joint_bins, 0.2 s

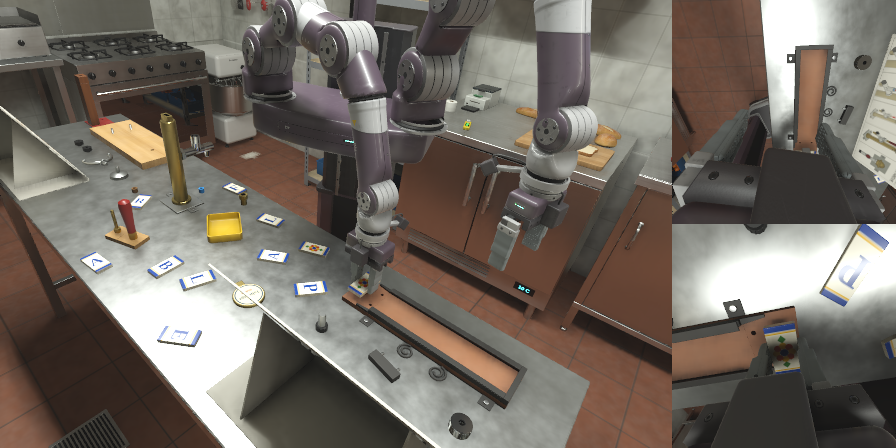R joints -58 59 27 73 1 21 78, 282 170 40, -1 -1 -100, -34 -94 1, 36. L joints 45 21 24 109 0 26 13, 301 435 232, -1 0 -100, 85 -53 0, 94. Torso joints 908. Base. Camera 943 322 639, -79 -27 -55, -37 93 6

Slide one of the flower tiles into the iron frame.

127 136 127 121 125 128 131 82 128 128 128 128 128 128 128 255 128 128 128 128
